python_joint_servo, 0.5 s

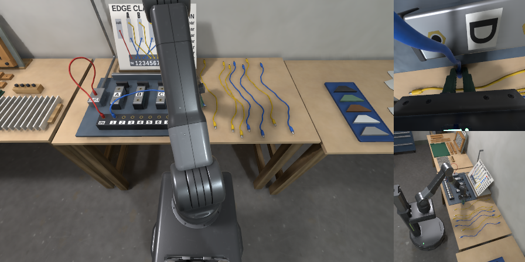R joints -13 53 95 -28 41 -51, 546 -22 838, -2 -33 -95, 100 -6 0, 12. Torso joints 483. Base. Head 0 55. Camera -96 0 1514, 57 0 -82, 0 -100 0
arm.servo_j([-0.218, 0.918, 1.660, -0.497, 0.718, -0.891])
arm.gripper.move(0.012)
torso.move(0.483)
base.move(0.000, 0.000, 0.000)
head.move(-0.001, 0.960)

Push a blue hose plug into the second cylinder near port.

arm.servo_j([-0.187, 0.767, 1.563, -0.243, 0.894, -1.202])
arm.gripper.move(0.000)
